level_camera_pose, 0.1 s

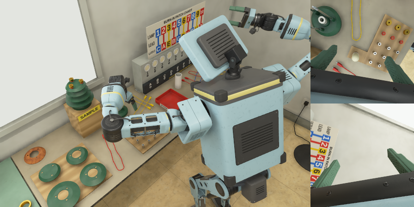R 384 532 1259, -96 -10 28, -7 -84 -53, 110. L -197 956 1025, 14 97 19, 82 -1 -57, 110. Base. Camera 1163, -2 68 73, 100 3 0
R596633565404490528493416447110 L451739506514597519582499443110 B500500500

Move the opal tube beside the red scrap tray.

R605638577414491550503401487110
